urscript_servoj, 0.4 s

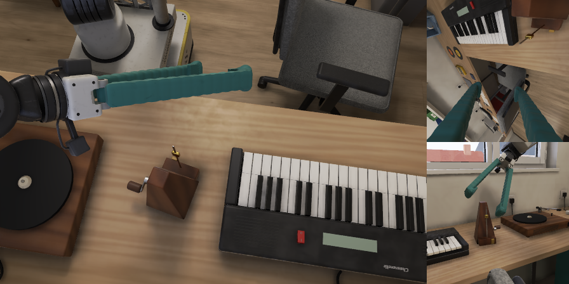R joints -20 11 105 52 91 15, 459 487 255, -54 65 -54, -34 -75 -57, 114. Torso joints 101. Camera 805 533 827, -34 -5 -94, -15 99 0
servoj([-0.3425, 0.1856, 1.8390, 0.9128, 1.5963, 0.2694])
rq_move(103)
set_torso([0.101])

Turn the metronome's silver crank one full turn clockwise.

servoj([-0.2992, 0.1342, 1.7319, 0.6624, 1.5893, -0.0499])
rq_move(180)
